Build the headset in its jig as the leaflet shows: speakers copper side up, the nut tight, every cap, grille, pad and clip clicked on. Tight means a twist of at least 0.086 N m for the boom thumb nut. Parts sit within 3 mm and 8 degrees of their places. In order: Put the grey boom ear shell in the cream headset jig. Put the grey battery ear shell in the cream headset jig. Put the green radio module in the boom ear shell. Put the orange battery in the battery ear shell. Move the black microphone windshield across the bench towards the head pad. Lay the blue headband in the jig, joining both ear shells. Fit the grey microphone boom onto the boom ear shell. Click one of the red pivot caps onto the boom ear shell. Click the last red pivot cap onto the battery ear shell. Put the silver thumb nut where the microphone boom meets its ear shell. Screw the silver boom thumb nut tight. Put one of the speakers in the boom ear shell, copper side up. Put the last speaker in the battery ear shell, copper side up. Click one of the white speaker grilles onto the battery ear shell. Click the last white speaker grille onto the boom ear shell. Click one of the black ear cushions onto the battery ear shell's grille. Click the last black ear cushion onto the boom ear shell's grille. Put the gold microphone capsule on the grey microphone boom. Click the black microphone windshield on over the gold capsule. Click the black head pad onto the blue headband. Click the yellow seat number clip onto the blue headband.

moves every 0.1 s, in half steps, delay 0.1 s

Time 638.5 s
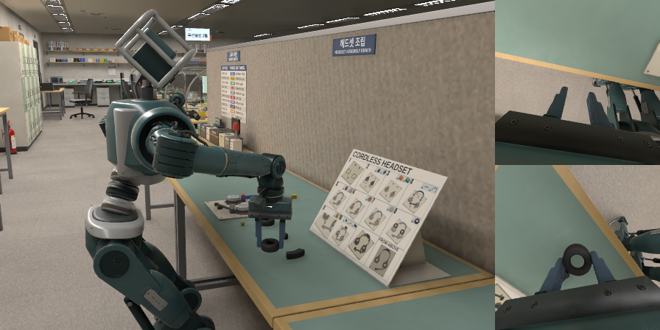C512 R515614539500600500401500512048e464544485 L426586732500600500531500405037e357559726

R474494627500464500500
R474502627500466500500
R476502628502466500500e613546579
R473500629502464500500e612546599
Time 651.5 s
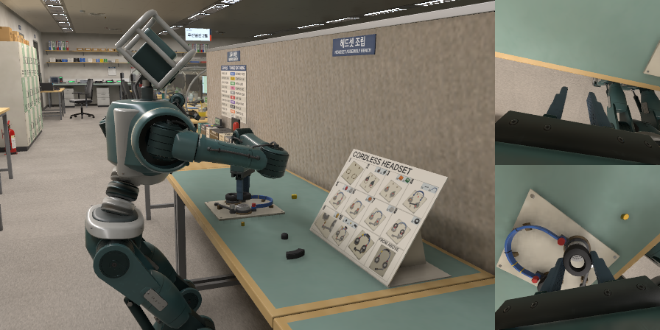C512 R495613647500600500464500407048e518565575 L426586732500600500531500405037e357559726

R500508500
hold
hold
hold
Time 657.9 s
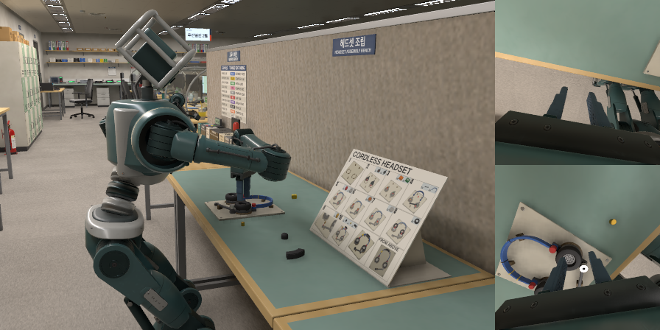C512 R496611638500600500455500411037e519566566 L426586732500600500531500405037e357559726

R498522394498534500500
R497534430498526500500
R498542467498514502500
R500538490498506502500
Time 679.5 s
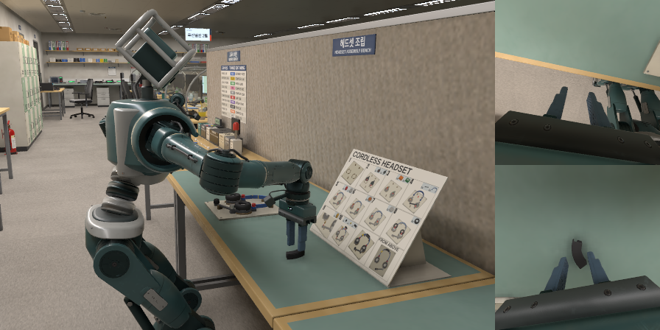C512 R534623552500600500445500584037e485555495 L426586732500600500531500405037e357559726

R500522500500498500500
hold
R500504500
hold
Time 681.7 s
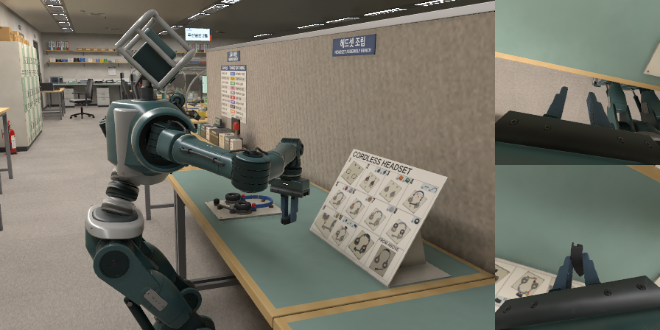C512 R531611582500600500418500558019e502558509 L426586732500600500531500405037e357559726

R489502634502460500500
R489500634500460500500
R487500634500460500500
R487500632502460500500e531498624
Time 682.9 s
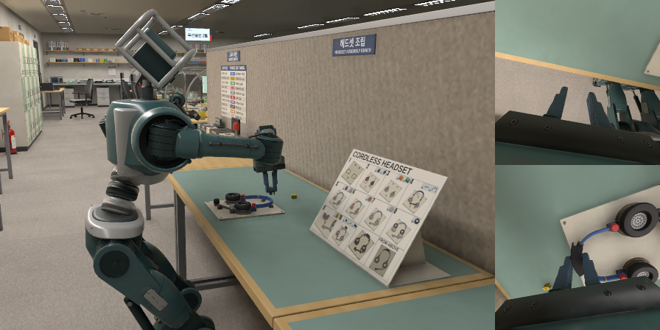C512 R521612667511599500405511472019e515558588 L426586732500600500531500405037e357558726

R499522526501492484500
R501520506503498484500
R500514498503500484500
R501508496501500486500
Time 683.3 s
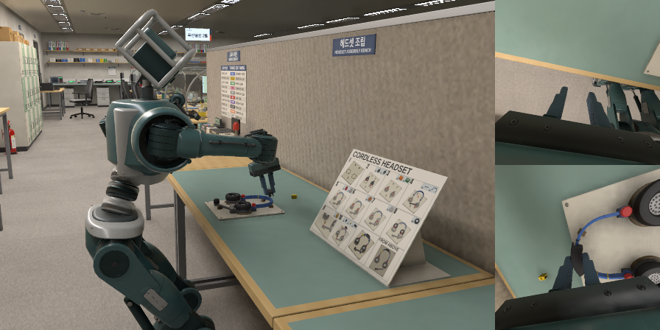C512 R520616672523597502408522468019e511559596 L426586732500600500530500405037e357558726

R500502498500500492500
R500500500
hold
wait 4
R500506500
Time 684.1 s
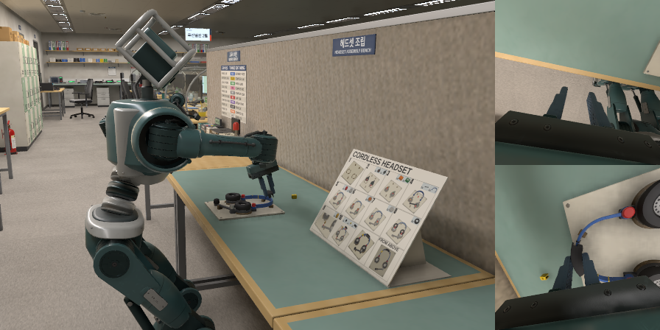C512 R520617672528596502409527467019e511559596 L426586732500600500531500405037e357559726

R498512500500498500500
R498512500
R500506500
R502504502
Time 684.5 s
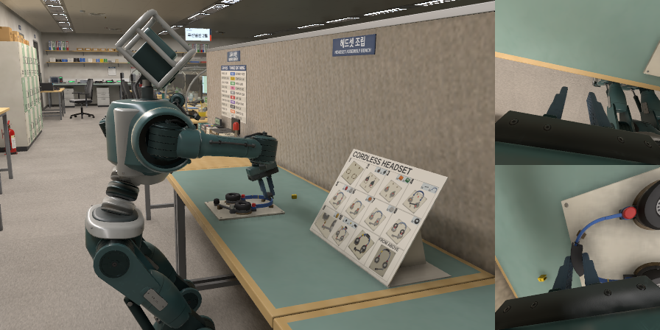C512 R520619672528596502410527467019e511559595 L426586732500600500531500405037e357559726

R503502505
R503502505
R504502503
R504502503
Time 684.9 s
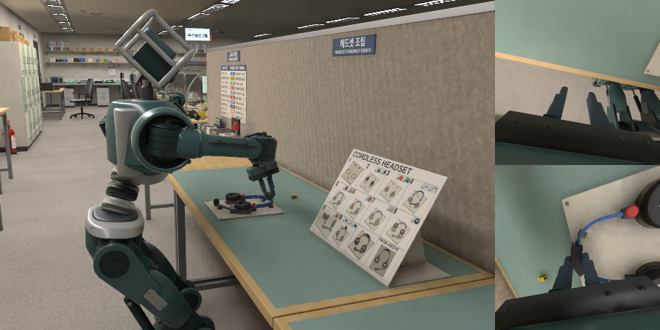C512 R521619673528596502410527467019e511560596 L426586732500600500531500405037e357559726

R502502502
R500502502
R498502502
R496502501
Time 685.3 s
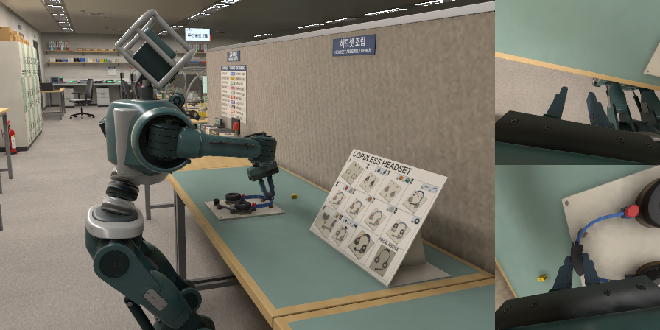C512 R521619673528596502410527467019e511560596 L426586732500600500531500405037e357559726

R495502503
R498502502504500501500
R500502500508500501500
R500502500506496501500
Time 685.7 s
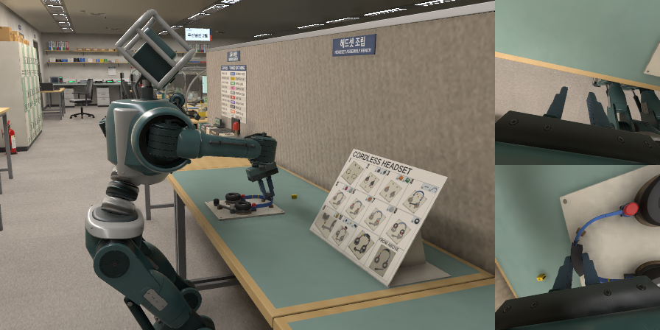C512 R520619673528596504410527467019e511560596 L426586732500600500531500405037e357559726

R502500500504494501500
R502502500502494502500
R504502499499494506500
R502502498498498512500
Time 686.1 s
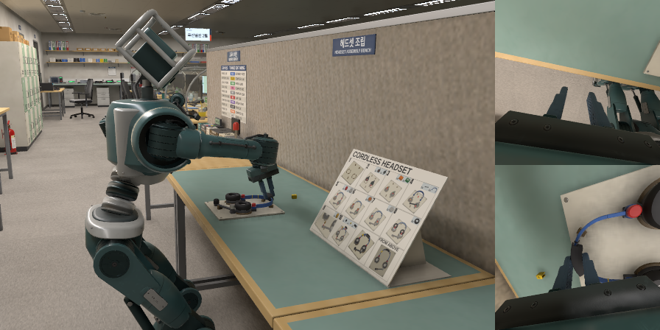C512 R520620673526596507410527464019e512561594 L426586732500600500531500405037e357559726

R502502498497500518500
R502504498496502524500
R502506498493504525500
R500506500494504523500
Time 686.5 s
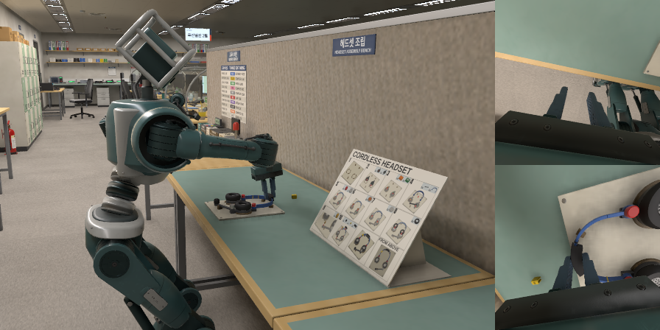C512 R521620673511599504407512465019e511561595 L426586732500600500531500405037e357559726

R498504500494504519500
R500502500496502511500
R500500500
hold
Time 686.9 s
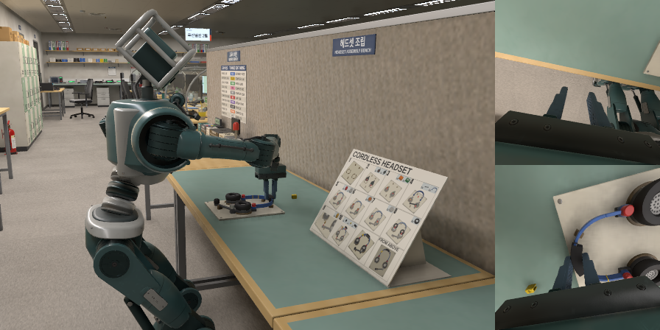C512 R521621673500600500406500466019e509562598 L426586732500600500531500405037e357559726

hold
R502504500
R500508500
R500512500
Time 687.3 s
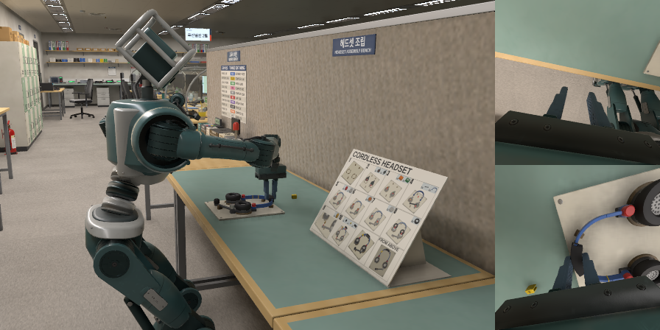C512 R521622673500600500406500466019e509562598 L426586732500600500531500405037e357559726

R500512500
R500512500
R500516500
R500520500
R500524500
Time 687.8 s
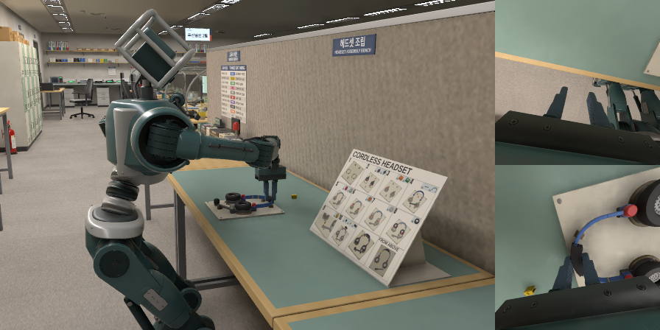C512 R521622673500600500406500466019e509563598 L426586732500600500531500405037e357558726

R500524500
R500522500
R500516500
R500508500
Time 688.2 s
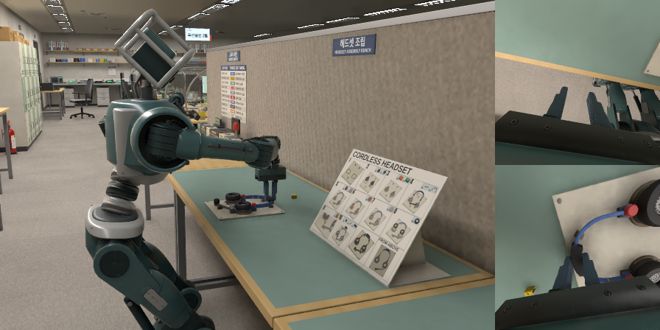C512 R521623673500600500406500466019e509563598 L426586732500600500531500405037e357558726

R500502500
R500496500
R500494500
hold
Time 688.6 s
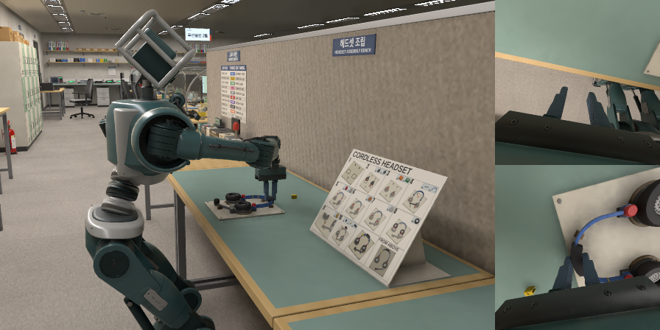C512 R521622673500600500406500466019e509563598 L426586732500600500531500405037e357559726

hold
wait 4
R500502500
R500504502500500502511
R500504502
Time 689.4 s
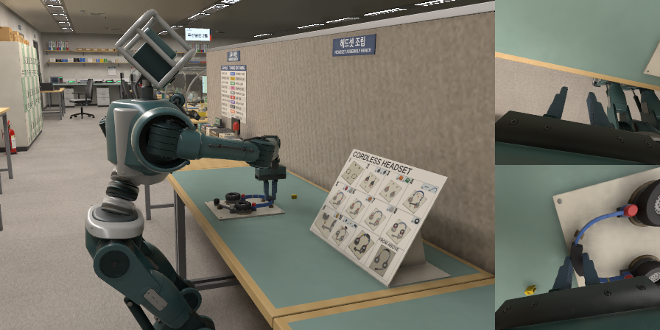C512 R521622673500600500406500466019e509563598 L426586732500600500531500405037e357559726

R500502500500500500500
hold
hold
hold
R500476500 L528506493500498500492e517480517
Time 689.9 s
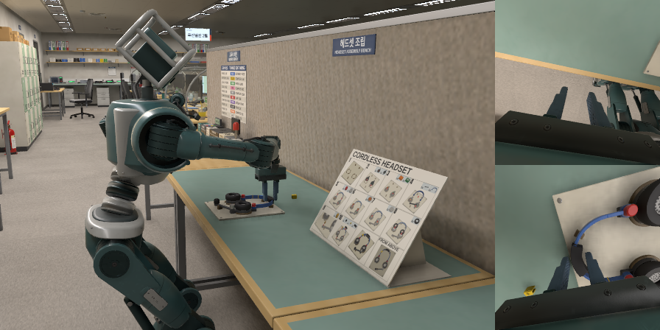C512 R521623673500600500406500466030e509563598 L426586732500600500531500405037e357559726

R498452498 L560512483e540458538
R497444481 L590518474e571452556
R493452460 L608522470
R488460426 L616524467
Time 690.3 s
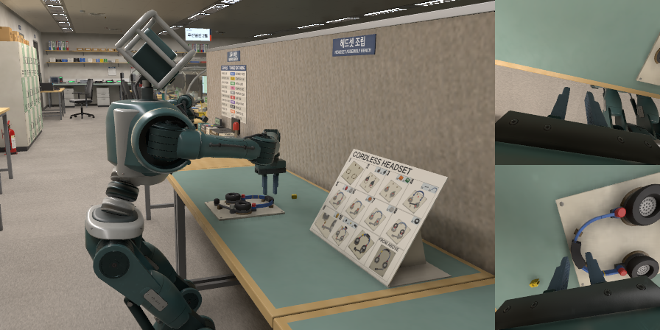C512 R520615671500600500406500466030e511560596 L437589729499600500531500405029e365552733

R481470397 L616524467
R480474380 L617524465500498498500
R479478376 L617522465
R479482376 L618524468
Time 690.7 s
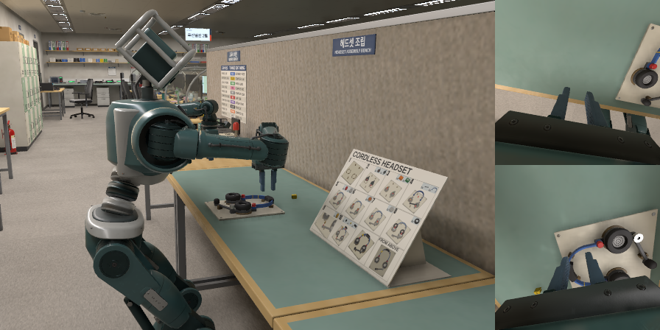C512 R517607651501600500406501466030e519558576 L462594722499600500532500405029e391547744

R478482380 L616524469
R478482378 L616524467e624492489
R480482380e483498385 L614522469500498498500e614490481
R478482378 L616522469
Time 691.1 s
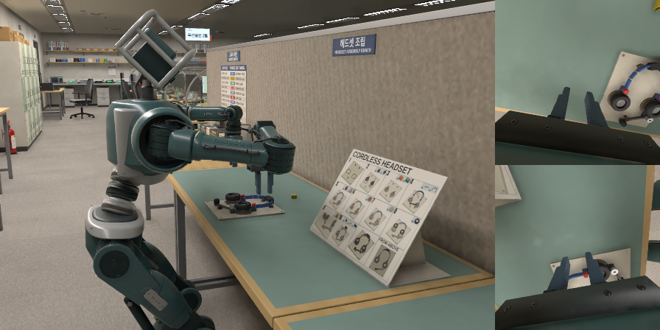C512 R513603625501600501406501466030e520556550 L487599715499600500532500405029e419546745

R479482376 L618522470
R479480376 L618522468
R478480378 L618522468500498498500
R478482378 L618522470
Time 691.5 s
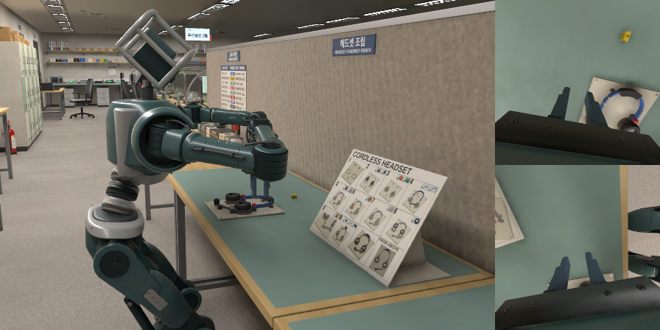C512 R509599599501600501406501466030e512555524 L512604709499600500533500406029e443547737

R478482380 L615524471
R480482380 L612530470
R482482382 L603536473500498498500
R480480382 L572542483
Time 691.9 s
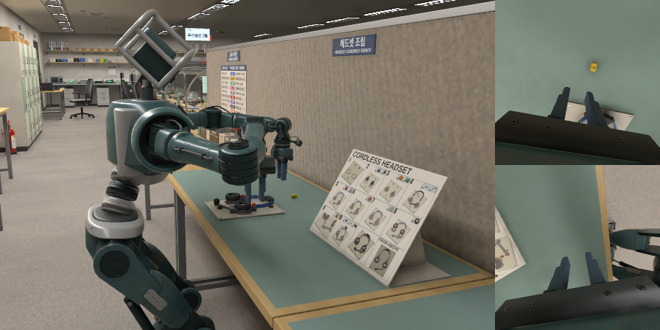C512 R505595573500600500406501466030e492551499 L537610702499600500534500406029e465550721

R478480380 L538544493
R478480380 L514536503
R480480380e353484470 L506526503
R480480380 L502514502
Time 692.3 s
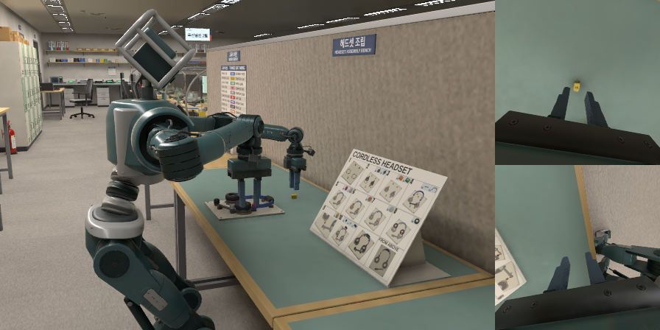C512 R501591547500600500406500466030e460544484 L547619699499600499534500406029e474555709

R480482382 L500506502
R483486405
R489490431 L500502502
R495494462
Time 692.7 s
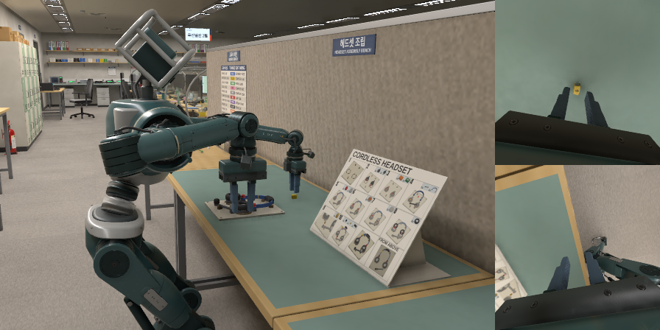C512 R497587523500600501406500466030e434543483 L547621699500600500534500406029e473556709

hold
hold
hold
hold
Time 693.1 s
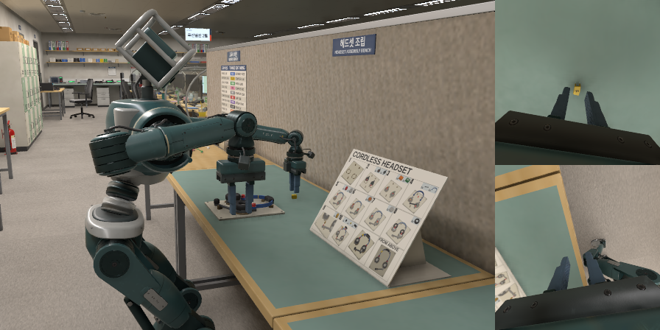C512 R496586519500600500406500466030e430542483 L547621699500600500534500406029e473556709

L500516502500498500500
L500530502500496500500
L500532500500496500500
L500522500500496500500
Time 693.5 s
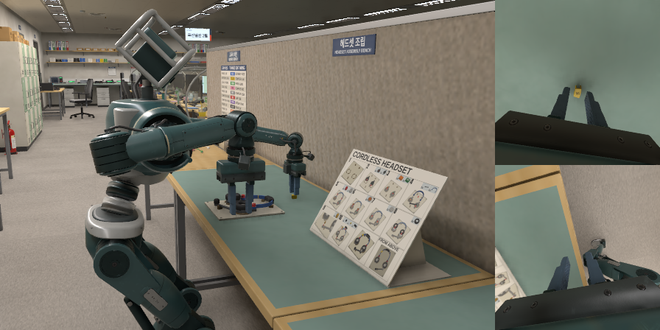C512 R496586519500600500406500466030e430542483 L547624700500600500536500407029e473558708

hold
L500504500
hold
L500500500500500500471
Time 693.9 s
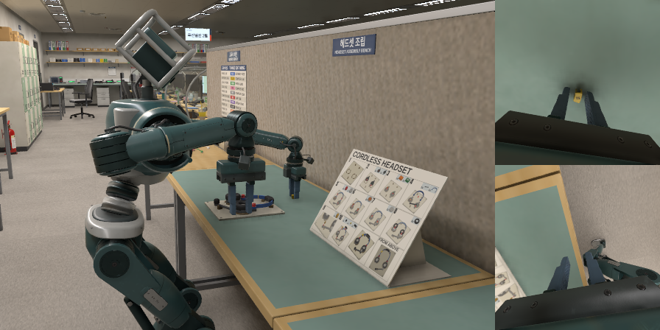C512 R496586519500600500406500466030e431542483 L547627700500600500537500407029e474559708

hold
hold
hold
hold
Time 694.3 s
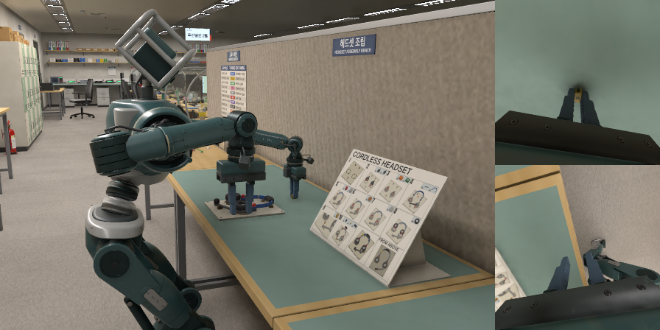C512 R496586519500600500406500466030e431542483 L547627700500600500538500407012e474559708

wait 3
L500482500
L500462500500502500500
L498452498500512500500
L496454497500526500500
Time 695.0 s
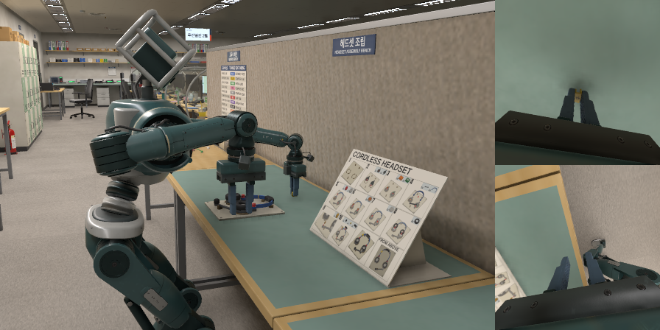C512 R496586519500600500406500466030e431542483 L547624700500600500537500407012e473557709

L492462499500546500500
L487470495500564500500
L479478492500572500500
L473482491500572500500
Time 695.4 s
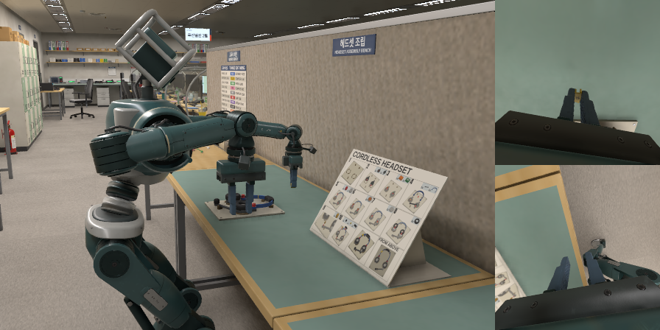C512 R496586519500600500406500466030e431542483 L545615699500600500505500400012e472553712

L472486488500574500500
L472492488500574500500
L472494488500572500500
L470496488500572500500
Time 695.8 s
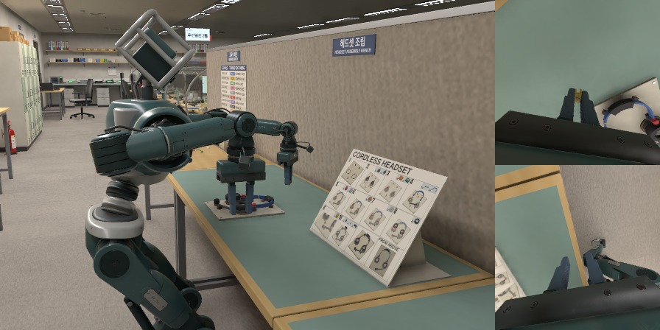C512 R496586519500600500406500466030e431542483 L540612696500600500452500412012e468551717

L470498488500574500500
L470498488500574500500
L470498488500574500500e484490517
L470500488500574500500
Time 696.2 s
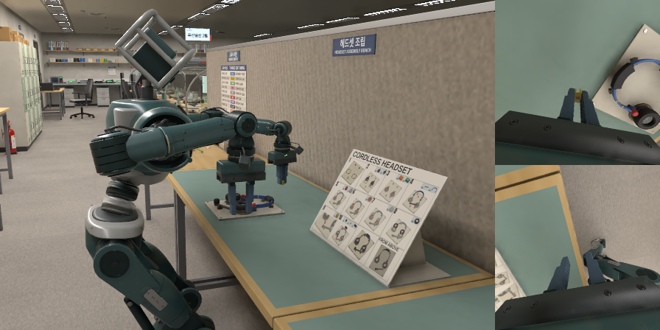C512 R496586519500600500406500466030e431542483 L533611694500600500413500450012e464551722

L470500488500574500500
L468500488500572500500
L470500488500574500500
L470500488500574500500
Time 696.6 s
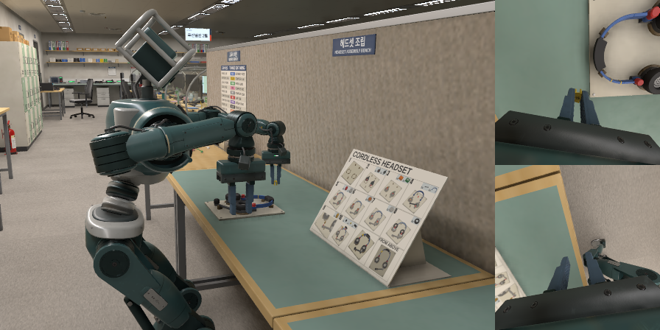C512 R496586519500600500406500466030e431542483 L526611691501600500400501503012e460550726

L470500488502572500500
L470500488502574500500
L470502488500574502500
L468502488498574502500
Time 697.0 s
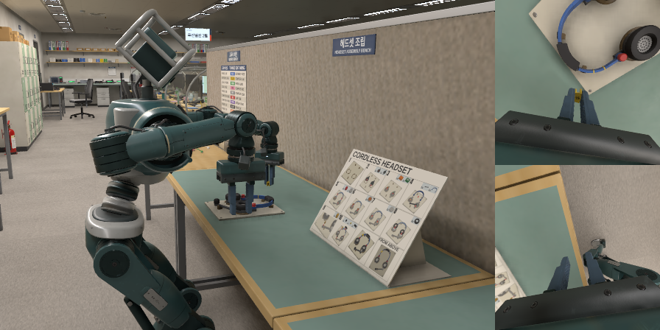C512 R496586519500600500406500466030e431542483 L520611689501600501417500555012e457550728

L468502488493574505500
L469502490486572508500
L471504490482572509500
L471506490480568508500
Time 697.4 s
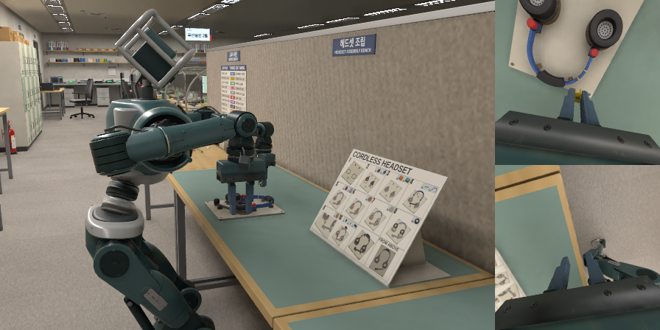C512 R496586519500600500406500466030e430542483 L513612686496600496458502591012e454551731

L475512491480550508500
L481518492482528509500e495510503
L489520496484512511500
L498518500485502513500
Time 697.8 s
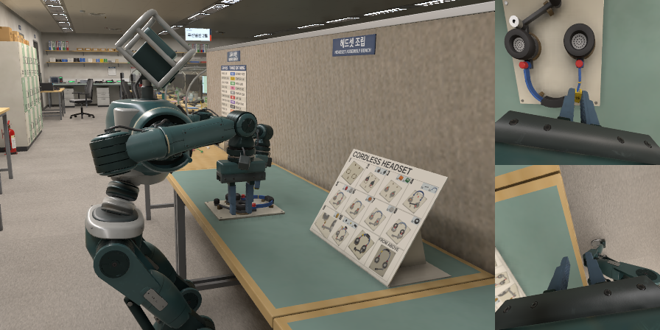C512 R496586519500600500406500466030e431543483 L508614684486598484494515599012e452554732

L502514502485498513500
L500508502486498512500
L500502500491500506500
hold
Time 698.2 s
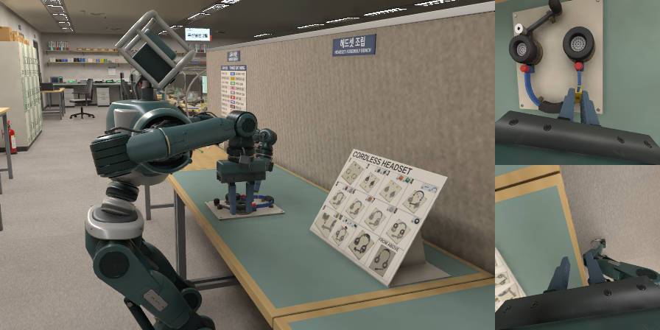C512 R496586519500600500406500466030e431543483 L507617684477594473492526596012e453557731

hold
hold
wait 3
L498506502502498498500
L498512502504496499500
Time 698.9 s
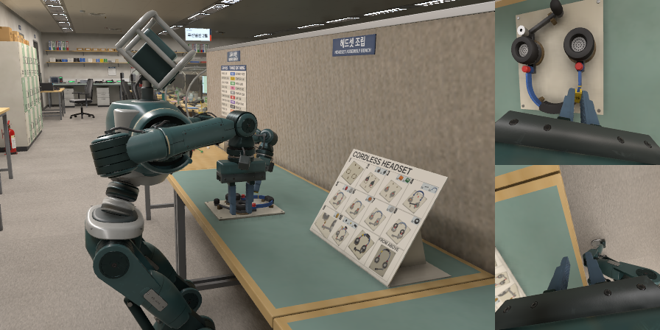C512 R496586519500600500406500466030e431543483 L507617684477593472492527596012e453557731

L498512502502498498500
L498508500
L498504498
hold
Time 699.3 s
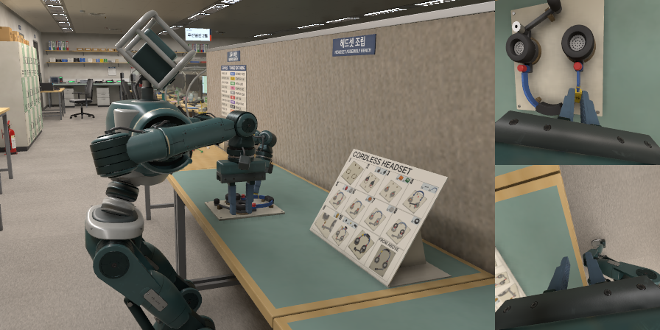C512 R496586519500600500406500466030e431543483 L507619684478594473491525596012e452557731

L499502496504500501500
L499502494508502500500
L499502494519504497500
L501504496527506497500
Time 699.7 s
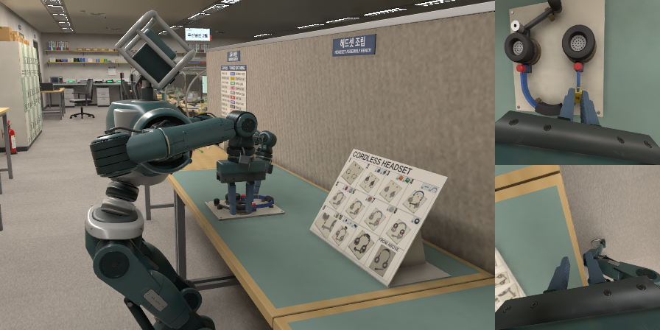C512 R496586519500600500406500466030e431543483 L507619684478595476492522597012e453557731

L500504498529508495500
L500506500527506495500
L502506500523504498500
L504506501515504499500
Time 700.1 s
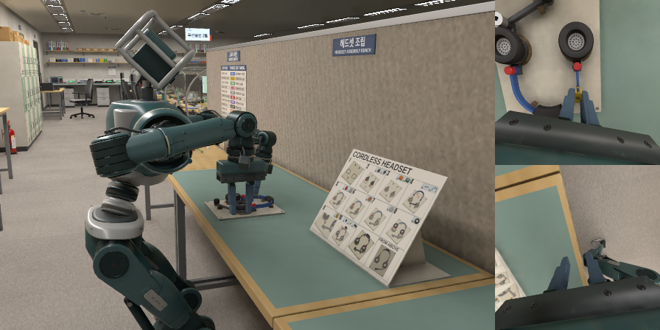C512 R496586519500600500406500466030e431543483 L507619683481598497496502600012e457554728

L504506501506502499500
L504508503502500498500
L504510503499500494500
L504510503498500487500
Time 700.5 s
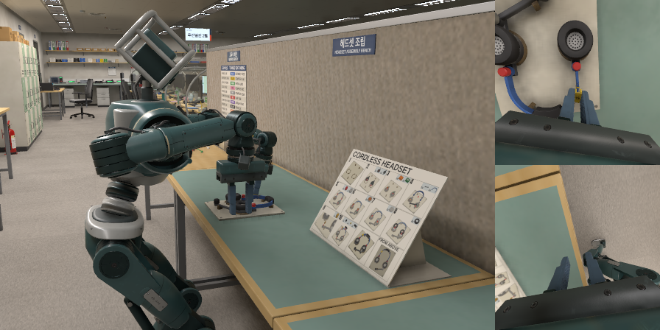C512 R496586519500600500406500466030e431543483 L507619683481598504498495600012e459553726

L502512502499498484500
L502514502497498481500
L500514502498500479500
L500516502498500479500
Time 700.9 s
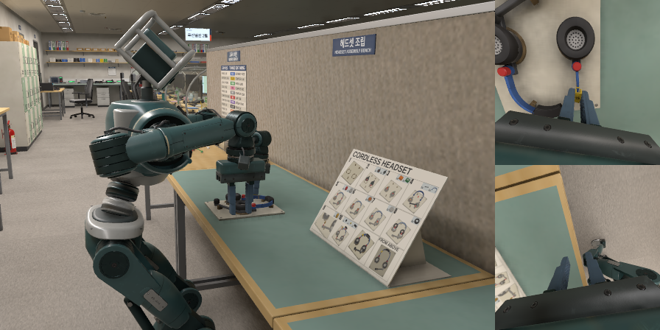C512 R496586519500600500406500466030e431543483 L507619683492600503498497600012e455553729

L500514502498500487500
L500514502
hold
hold
